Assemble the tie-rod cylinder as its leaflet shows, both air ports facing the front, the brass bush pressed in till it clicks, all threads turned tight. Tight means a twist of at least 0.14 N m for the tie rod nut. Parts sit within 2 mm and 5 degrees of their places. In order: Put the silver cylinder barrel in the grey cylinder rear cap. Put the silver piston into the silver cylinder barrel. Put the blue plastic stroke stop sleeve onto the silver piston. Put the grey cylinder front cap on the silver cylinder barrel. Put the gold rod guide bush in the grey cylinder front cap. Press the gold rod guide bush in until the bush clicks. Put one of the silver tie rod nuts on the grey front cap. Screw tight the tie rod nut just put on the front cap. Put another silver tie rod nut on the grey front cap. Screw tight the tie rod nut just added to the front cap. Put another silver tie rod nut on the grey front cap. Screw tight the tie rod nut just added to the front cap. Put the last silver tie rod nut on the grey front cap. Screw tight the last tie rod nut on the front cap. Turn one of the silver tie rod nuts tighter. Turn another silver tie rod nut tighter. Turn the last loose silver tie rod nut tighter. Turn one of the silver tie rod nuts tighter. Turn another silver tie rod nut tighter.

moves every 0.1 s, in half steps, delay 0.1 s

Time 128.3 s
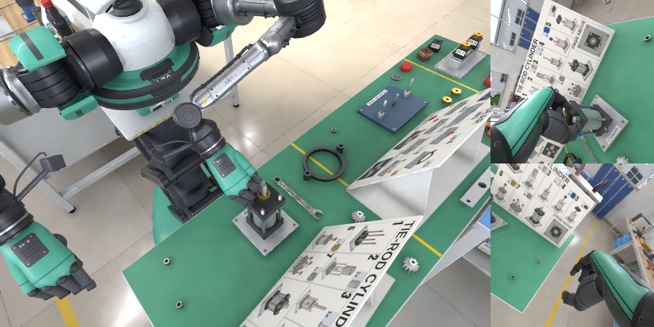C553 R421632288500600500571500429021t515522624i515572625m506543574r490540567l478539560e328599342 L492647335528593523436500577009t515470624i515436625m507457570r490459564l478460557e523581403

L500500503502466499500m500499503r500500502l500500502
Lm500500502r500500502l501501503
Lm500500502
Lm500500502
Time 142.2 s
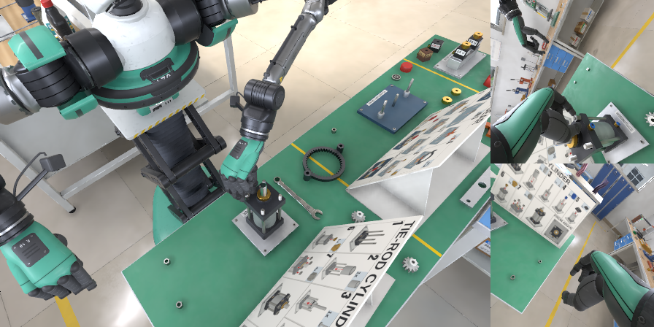C553 R422633289500600498575499434021t515522624i515572625m506543574r490540567l478539560e328600341 L493644336522593470580500560010t516471624i516436625m507456564r490458557l478459552e540576434

R529534499488452497500 L505422506502496499500t499506500m499501507
R530542500486446498500 L527454530505486504500m499501507r500500503
R532544499486444498500 L553494555509476509500r500500502l501500502
R536542498486444498500 L566522570508470511500r500500502e515514581
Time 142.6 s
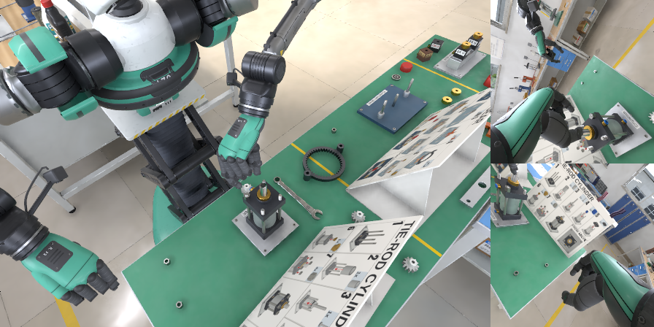C553 R428641288503599490594494465021t515522624i515572625m506543574r490540567l478539560e330599339 L497633340523594474575500566021t515478624i515428625m506457572r490460562l478461556e542574444

R534542500486444498500 L569534574508468511500r500500502l501500502e511516586
R530542498485444496500 L569536574508468511500r500500502l500500502
R529544496485444496500 L569538574509468513500r500500502
R532544496486444498500 L569538574508466514500
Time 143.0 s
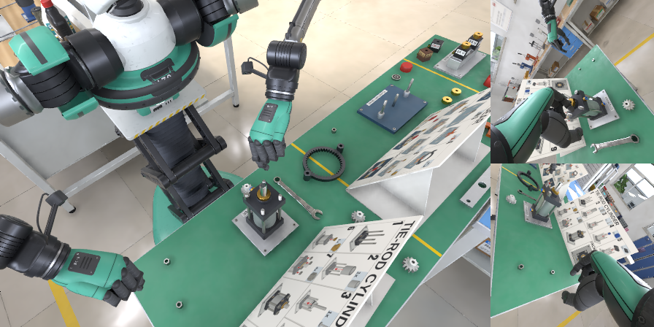C553 R435650287510598482599491507021t515522624i515572625m506543574r490540567l478539560e335598332 L512640356519597484558502582021t515479624i515428625m506457573r490460565l479461559e544580463

R532542496486444498500 L569538574507466512500
R532542496485444496500 L569538574507468512500
R530542498483444497500 L569538574508468514500
R529542496484444499500 L569536574506468515500
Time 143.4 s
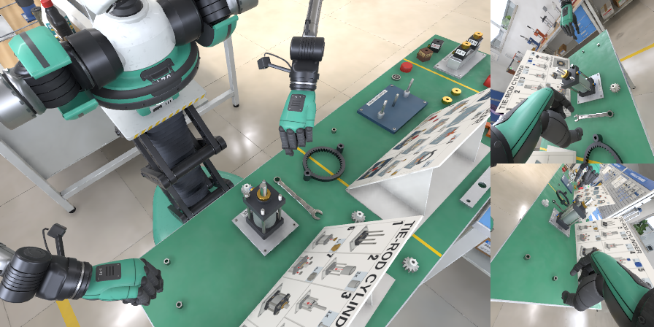C553 R444661286521595477585494552021t515522624i515572625m506543574r490540567l478539560e345599324 L528649375510599494533503594021t515479624i515428625m506457573r490460566l479461559e540591482

R529542496486446498500 L569536574505468514500
R525542497489454498500 L570538575507468512500
R518540497492466499500e541508478 L570538575507468512500
R510536497494482499500e529502486 L570538575505468514500
